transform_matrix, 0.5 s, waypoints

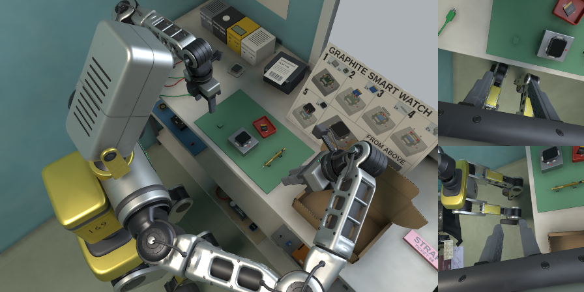R 392 -231 250, -40 47 -79, 92 26 -30, 26. L 352 135 183, 0 -1 -100, 17 -99 1, 58. Base. Camera 90 -458 1017, 22 45 -86, 85 -52 -5
right matrix: -0.064 0.916 -0.396 0.392 0.841 0.263 0.472 -0.231 0.537 -0.303 -0.787 0.250; gripper: 0.026
left matrix: 0.986 0.167 0.003 0.352 0.167 -0.986 -0.008 0.135 0.002 0.008 -1.000 0.183; gripper: 0.058
base: 0.000 0.000 0.000

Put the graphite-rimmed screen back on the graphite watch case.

right matrix: -0.064 0.916 -0.396 0.393 0.842 0.263 0.472 -0.232 0.536 -0.303 -0.788 0.249
left matrix: 0.986 0.167 -0.003 0.348 0.167 -0.986 -0.004 0.140 -0.004 0.003 -1.000 0.185
